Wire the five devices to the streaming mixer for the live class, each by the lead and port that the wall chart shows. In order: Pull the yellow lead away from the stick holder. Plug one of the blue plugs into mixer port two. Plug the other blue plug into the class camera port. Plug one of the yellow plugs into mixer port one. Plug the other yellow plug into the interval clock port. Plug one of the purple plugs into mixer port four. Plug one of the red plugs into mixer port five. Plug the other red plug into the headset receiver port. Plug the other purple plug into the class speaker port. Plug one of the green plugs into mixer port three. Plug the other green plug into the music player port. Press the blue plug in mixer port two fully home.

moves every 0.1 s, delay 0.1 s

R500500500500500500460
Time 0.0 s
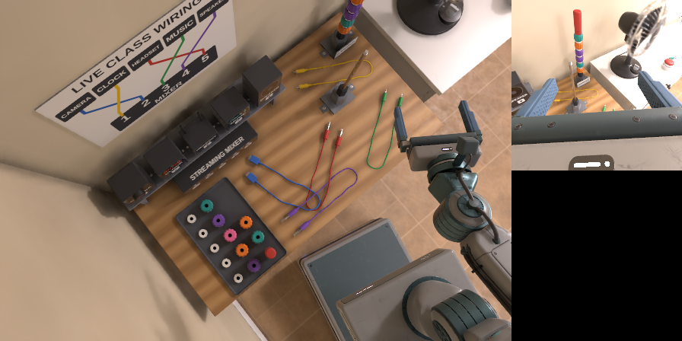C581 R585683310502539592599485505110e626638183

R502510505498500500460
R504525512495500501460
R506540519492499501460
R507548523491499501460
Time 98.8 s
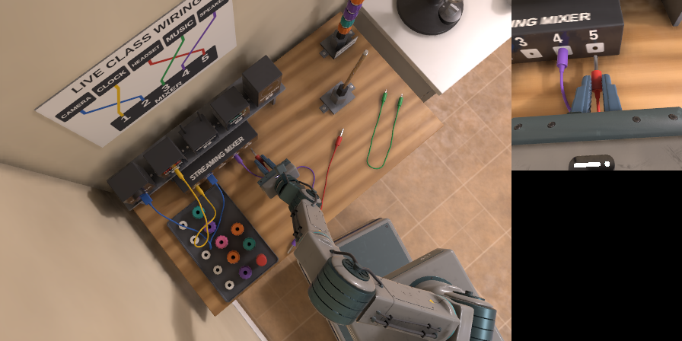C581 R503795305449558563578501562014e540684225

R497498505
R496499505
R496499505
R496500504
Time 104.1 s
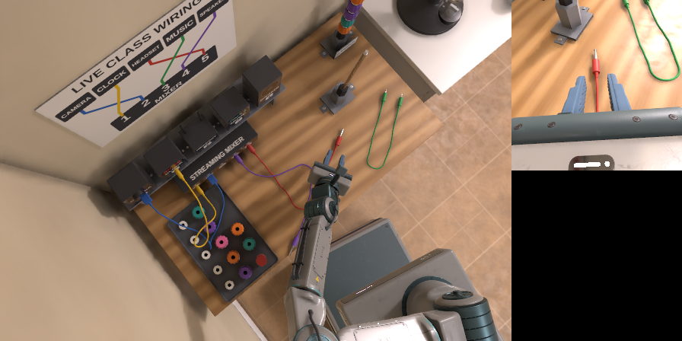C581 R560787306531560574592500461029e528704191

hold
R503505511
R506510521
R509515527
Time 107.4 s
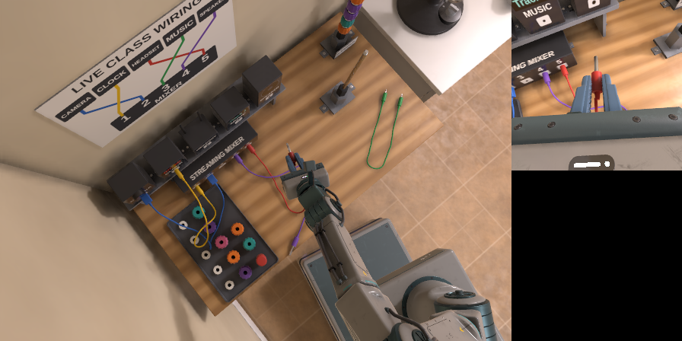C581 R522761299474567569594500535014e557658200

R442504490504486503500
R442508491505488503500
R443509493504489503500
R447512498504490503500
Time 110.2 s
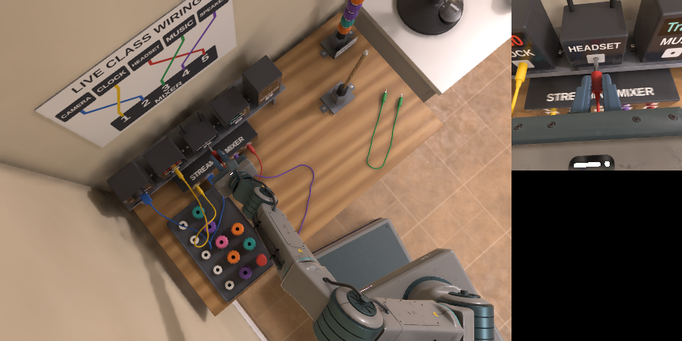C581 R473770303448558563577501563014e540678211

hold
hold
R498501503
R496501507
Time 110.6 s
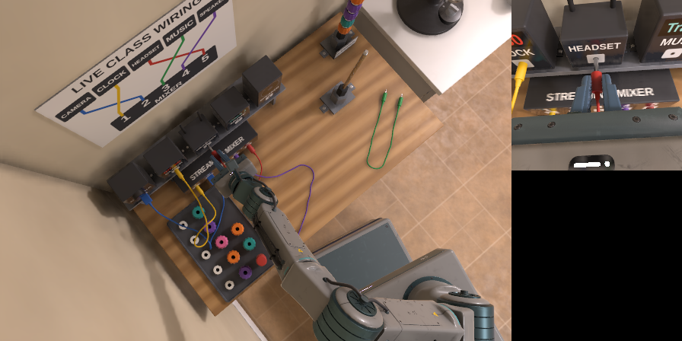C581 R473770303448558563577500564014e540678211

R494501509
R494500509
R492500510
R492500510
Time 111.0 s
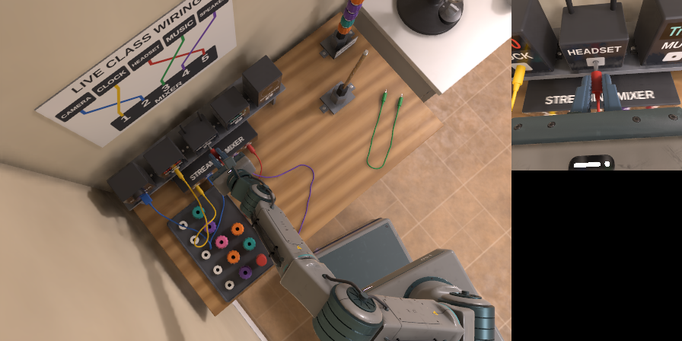C581 R472770305449559563577500563014e540679213

R491500512
R492500511
R491500513
R490500514
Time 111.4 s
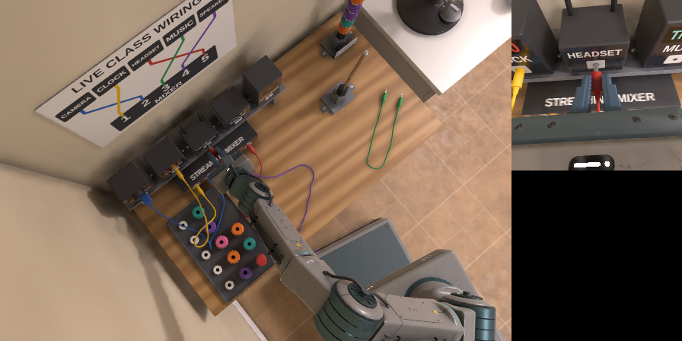C581 R471770305449560562577500563014e540679215

R489500516
R488500517
hold
R494501509
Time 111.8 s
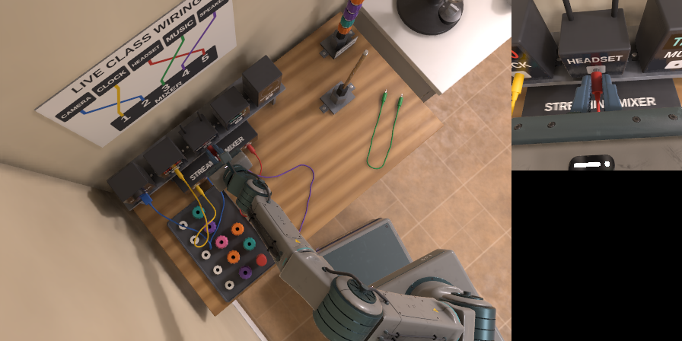C581 R469769308449560562577500563015e540680217

R498501505
R501500501
R501500501
hold
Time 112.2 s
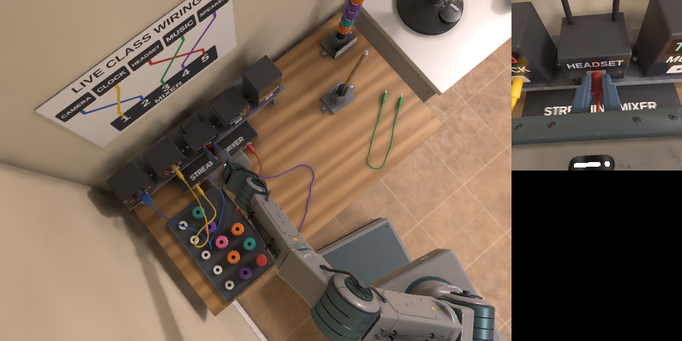C581 R468770308448559562577500564014e540681217

hold
hold
R500500500500500500500
hold
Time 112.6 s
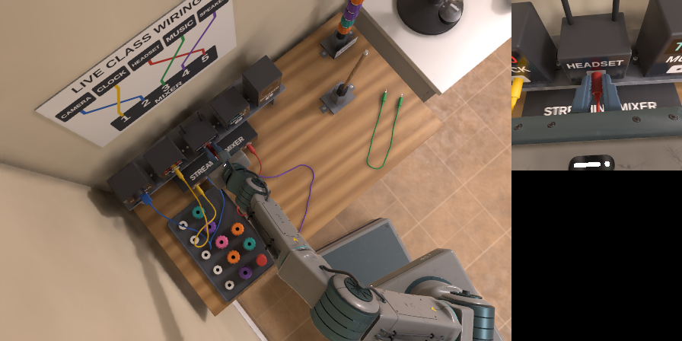C581 R468770308448559562577500564014e540681217

hold
hold
R500500500500500500515
hold
hold
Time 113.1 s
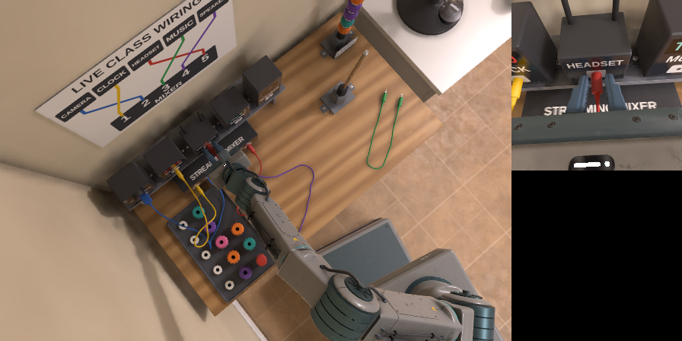C581 R468770308449559562577500564029e540681217

hold
R504496497
R511486488501498501500
R518480480501495501500
R523485477500489500500
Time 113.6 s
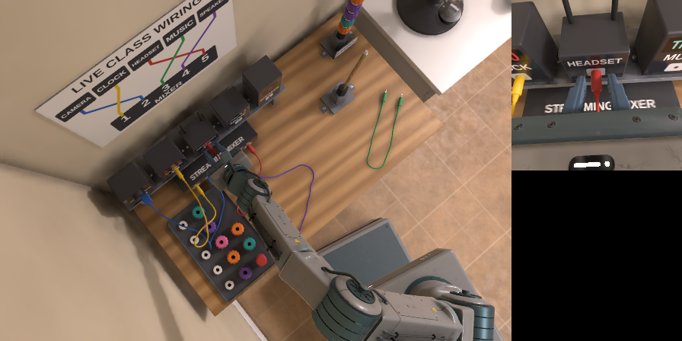C581 R470768306448558562577500564029e541678215

R525495479499483498500
R526502480498478498500
R526505479498475499500
R527507477498473499500
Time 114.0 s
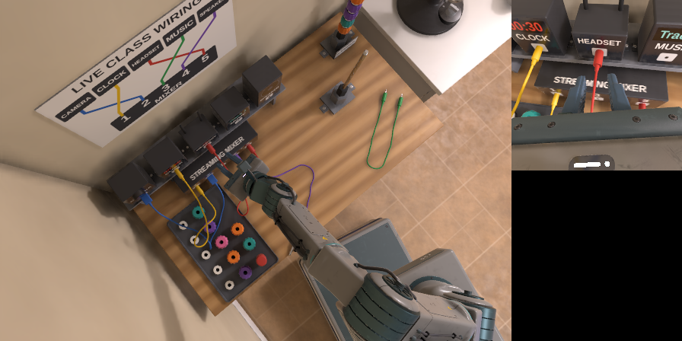C581 R480764297437559550561499579029e553665221

R527508476499472498500
R528507475499472498500
R529508475499472499500
R530508475499472499500
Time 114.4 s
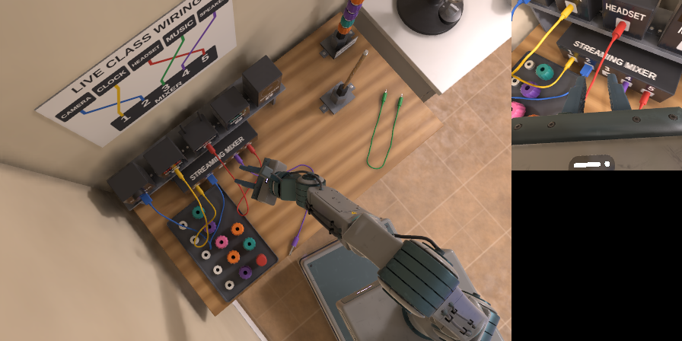C581 R491767288424561523528499596029e566660234

R530509475499471499500
R530509475499471498500
R532509476499472499500
R532509477499472499500
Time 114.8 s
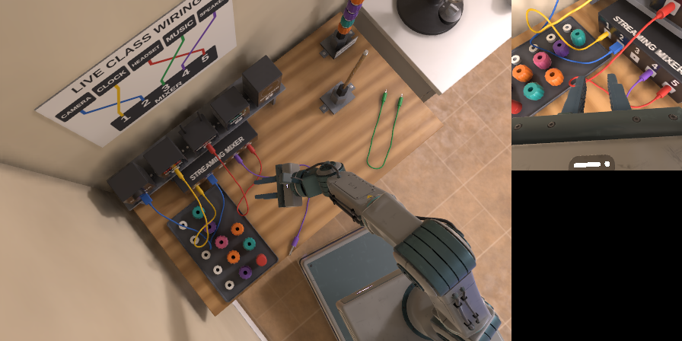C581 R502770278422562492489499599029e572660241

R532509477499472500500
R531509478500472500500
R532510479500472500500
R532510479499472500500
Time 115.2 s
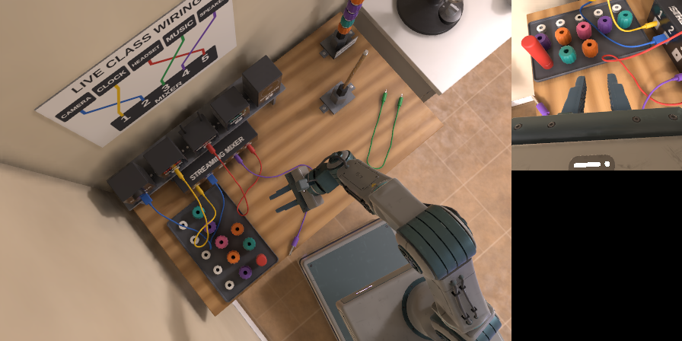C581 R515773268431563464453499588029e573662247

R532510480499472500500
R532509481499473500500
R530510482499475500500
R526513484499478500500
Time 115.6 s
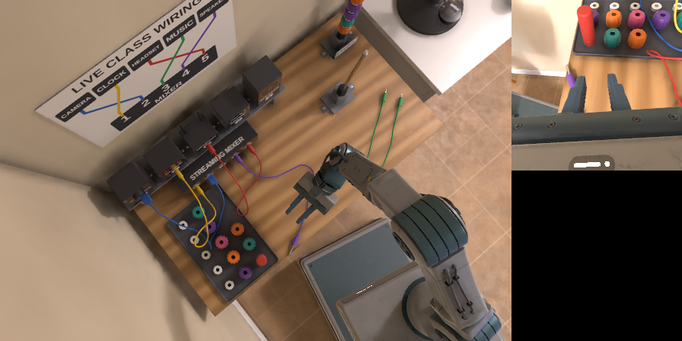C581 R528777260450562440423499564029e573666251

R521517487499482500500
R513522492500488500500
R506522496500494500500
R502514499
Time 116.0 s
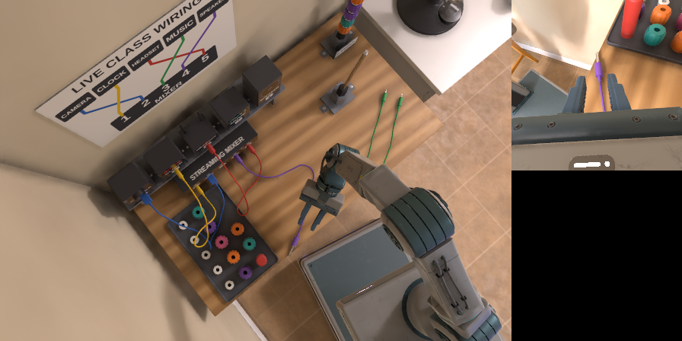C581 R537784254466562429410499543029e570671255

hold
hold
hold
hold
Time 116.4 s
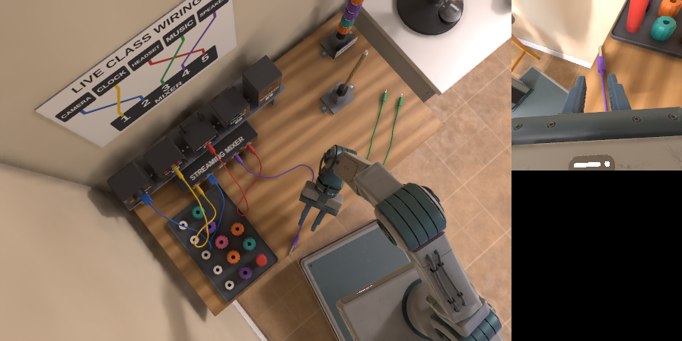C581 R537788254467562428409499541029e568674257

R492505488
R485510477
R483515473e484507492
R487517479
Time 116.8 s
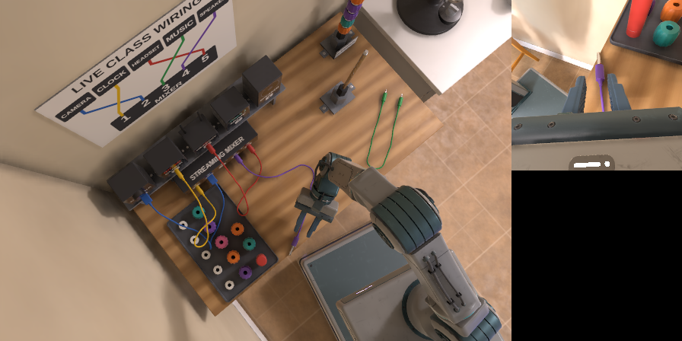C581 R533790248467562428409500541029e567675256

R491517486
R495515492
R499511497
R500507500
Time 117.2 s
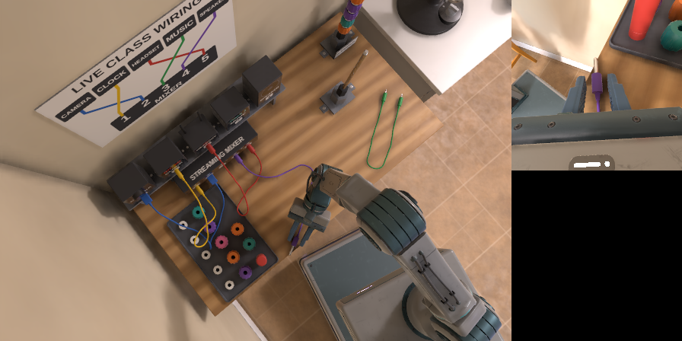C581 R530797243467562428409500541029e562679255

hold
R500501500
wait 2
R501500500500500500472
R500500500
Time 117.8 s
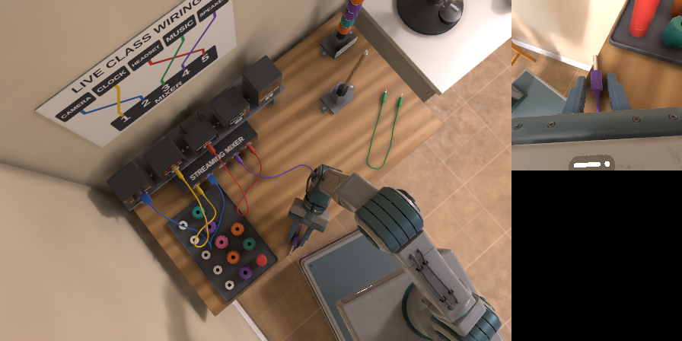C581 R530798243467562428409499541029e561680256

hold
hold
R500492500
R500477501
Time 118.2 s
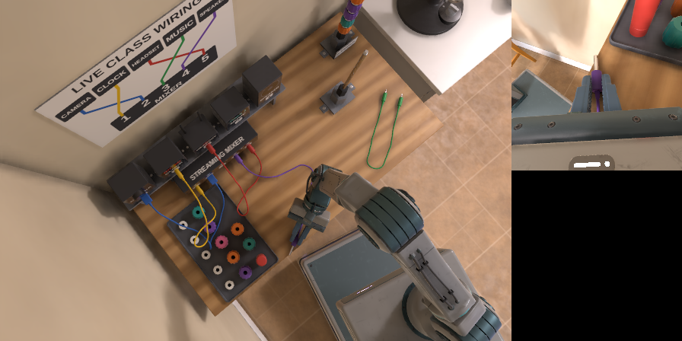C581 R530798243467562428409500541013e561680256

R499463504500504500500
R497458510500509500500
R495463518499515500500
R495473524499519500500
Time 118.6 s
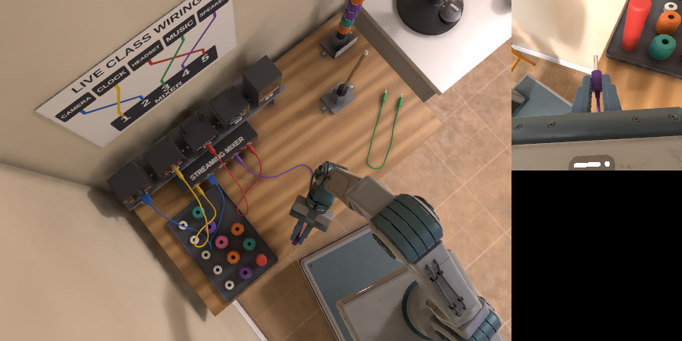C581 R529786245463562431411499547013e567670251

R494480528500523500500
R493482530500526500500e516485494
R493482532500527500500
R494482533500527500500
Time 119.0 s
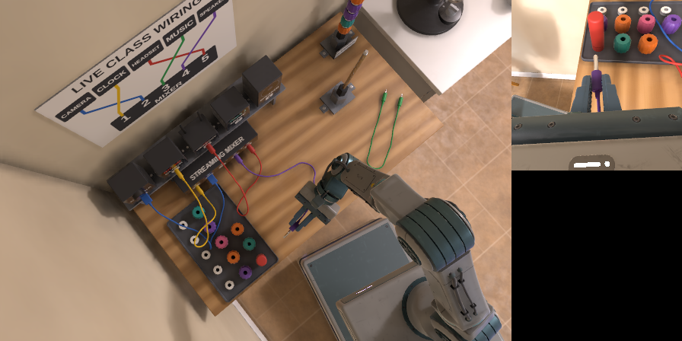C581 R527776256444562445430500571013e575663249

R494482533500527501500
R495482533500527501500
R495484534501527500500
R496485536501527500500
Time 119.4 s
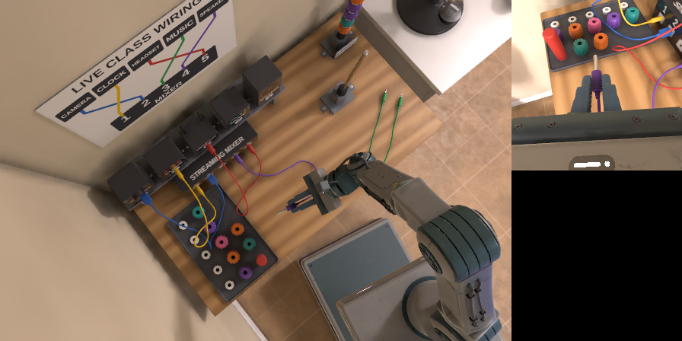C581 R524768269427561469461500592013e581657246

R496486537500527500500
R497488538500528500500
R498490539501528500500
R499492540501527500500
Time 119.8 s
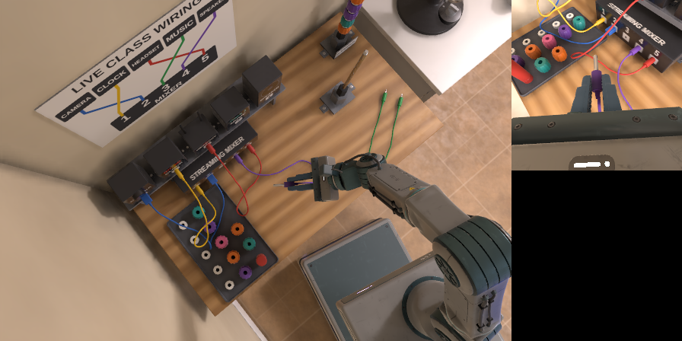C581 R523763284421561499499500600013e585653241

R500495541501527500500
R501498543501527500500
R502501545501527500500
R503505547500527499500
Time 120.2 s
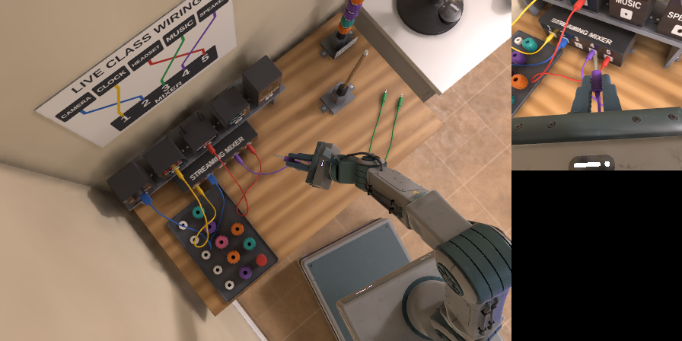C581 R523760301426561529536500593013e584652239

R503507546500526499500
R502507543501524500500
R499509539502520500500
R493514538501515499500
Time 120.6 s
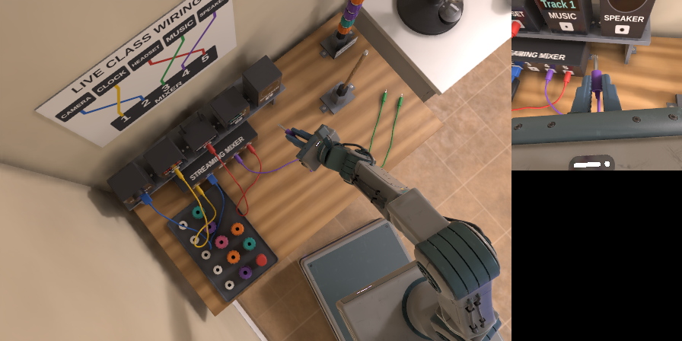C581 R524763319441561553567500574013e577656240

R488516534501510499500
R486517527
R488512517501502500500
R494506508
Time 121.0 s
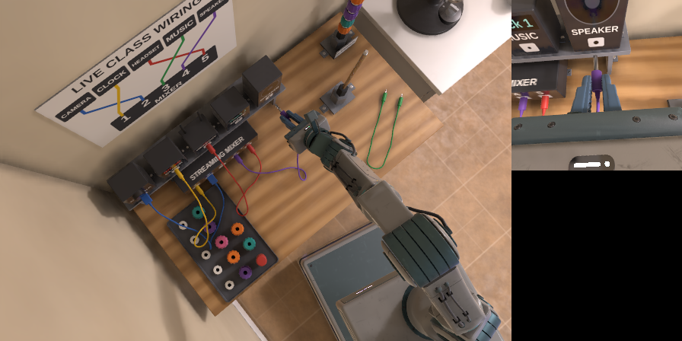C581 R521769332450561562578500563013e567665244

hold
hold
hold
R499500502
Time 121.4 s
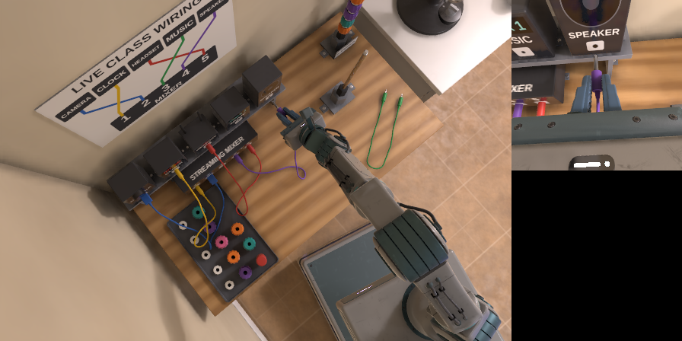C581 R519770334451561562578499562013e565667245

R498499503
R498498505501500501500
R498497505
R498498505
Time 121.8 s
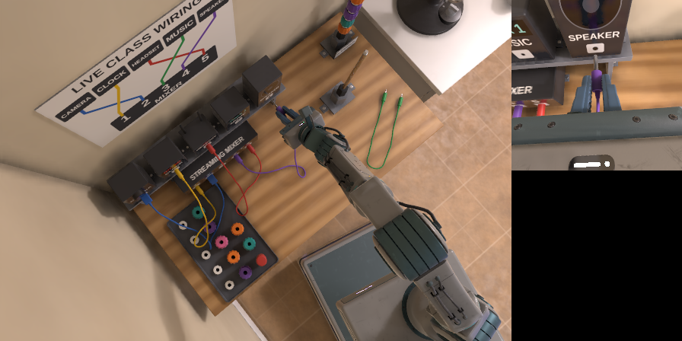C581 R518770336451560563578499562013e565667245

R497500504
R496500504
R496500505
R497499504
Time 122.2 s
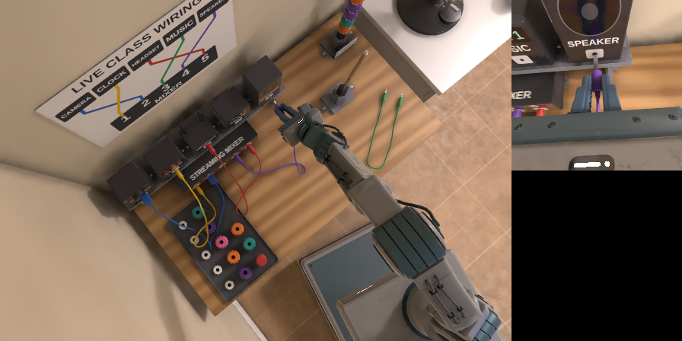C581 R517770337450560563578499562013e565668246

hold
R500501500500500500500
hold
hold
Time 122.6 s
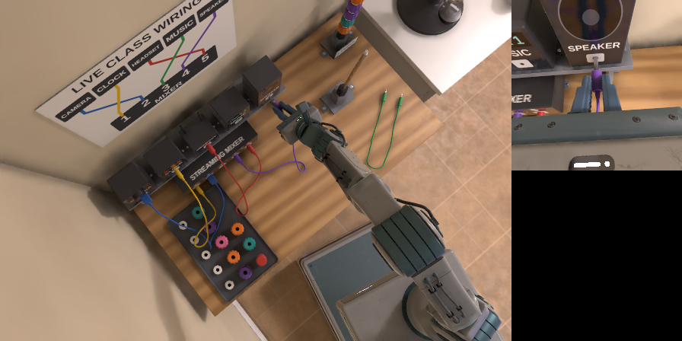C581 R516769338450559563578499563013e565668247

R498500503
R496500506
R494500509
R494500509
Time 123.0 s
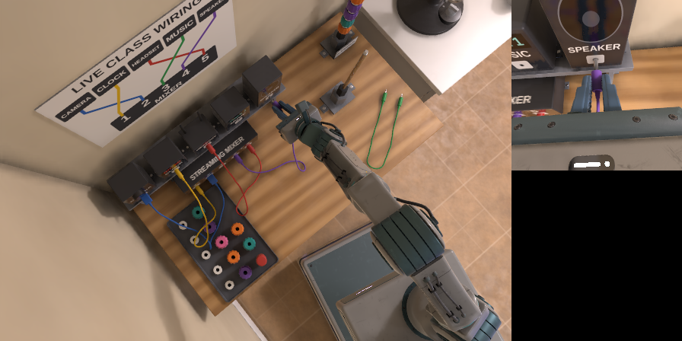C581 R516769339450560563578499563013e565669248

R493500510
R493500509
R494500508
R492500510
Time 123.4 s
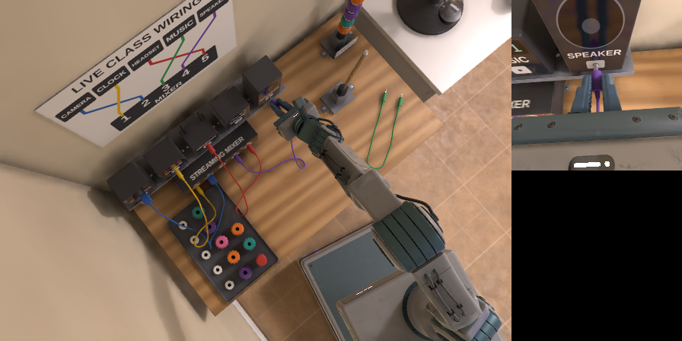C581 R515769341451561562578499563013e565670249

R491501510
R491501511
R489501512
R491501510
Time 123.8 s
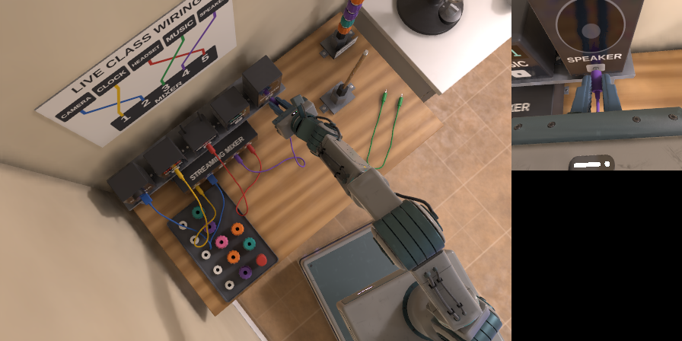C581 R513769342451561562578499562014e565671250

hold
hold
R497501504
R499501501
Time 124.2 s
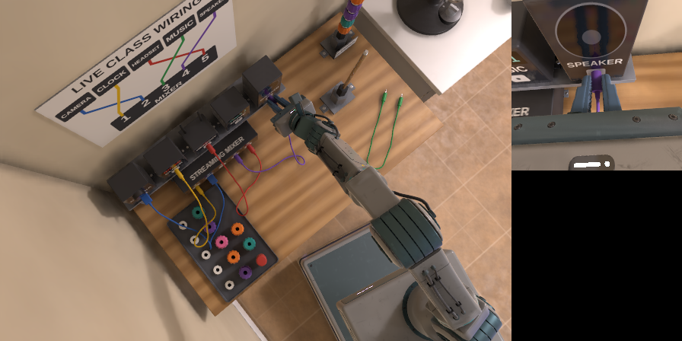C581 R512769343451561563578499562013e565671250

hold
hold
hold
R500500500500500500500
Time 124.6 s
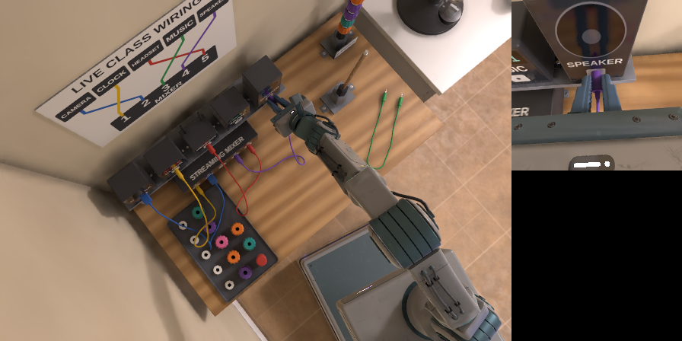C581 R512769343450560563578499562013e564671250

hold
hold
hold
R500500500500500500512
hold
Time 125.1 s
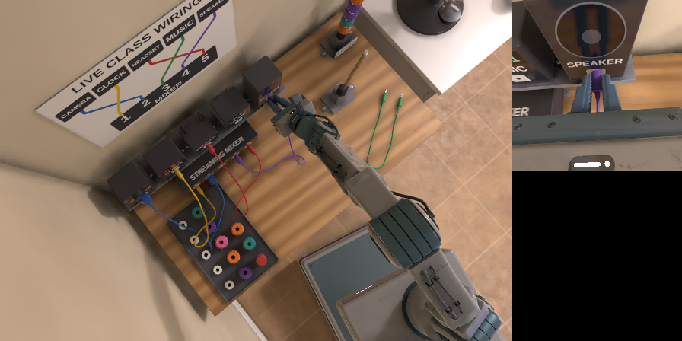C581 R512769343450560563578499562013e564671250

hold
hold
hold
R508492494
R518482487501501501500
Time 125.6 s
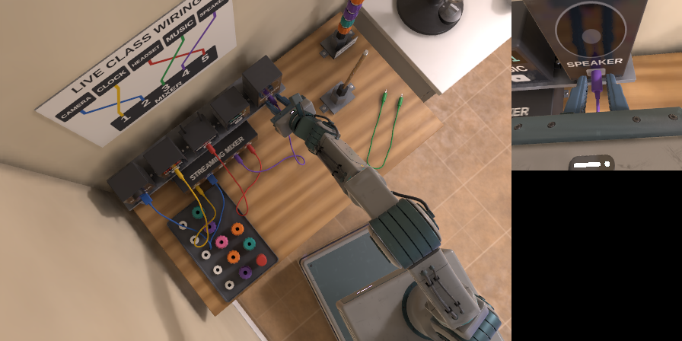C581 R513769343451560563578499562025e564671250

R534480486502506502500
R548487490502511502500
R557497496502515501500
R561501499503517501500
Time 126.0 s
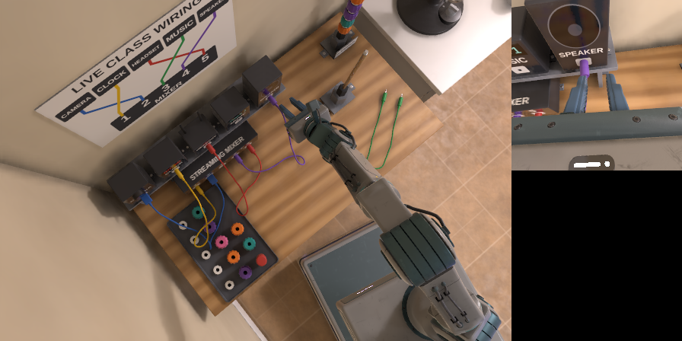C581 R525763338454558567583500556025e567664243

R561505501503518501500
R562507502503518501500e495502497
R562509503502519501500
R562510503501520500500
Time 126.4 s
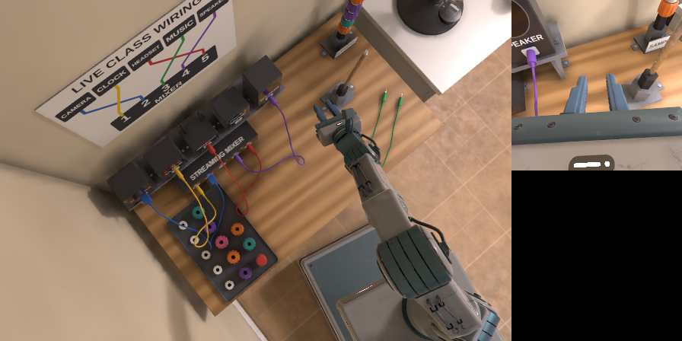C581 R549765338471555579594500535025e565663239

R560513503500521500500
R560517504499523500500
R560520506498524500500
R557521506497524500500
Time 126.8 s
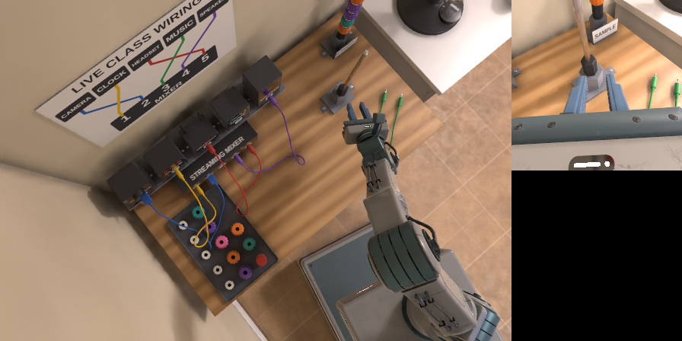C581 R574770339494554584600501506025e561667241

R551523505497522500500e490522517
R543524504497518500500
R528527502498512500500
R515527501499507500500
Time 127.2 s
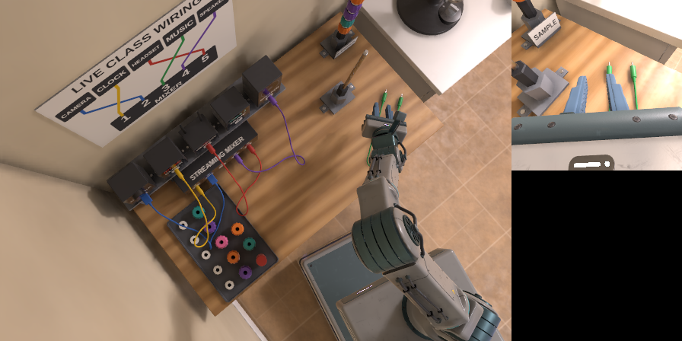C581 R595779342519558579597501476025e557676248

R505520500
hold
hold
hold
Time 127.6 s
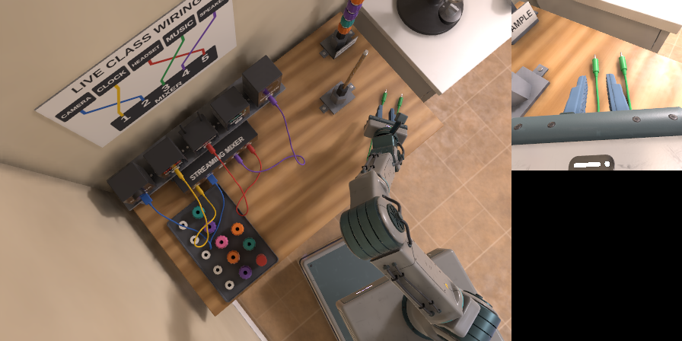C581 R599787342524559577595500470025e555684252

R500500500
hold
R501501504
R503505514
R506510523
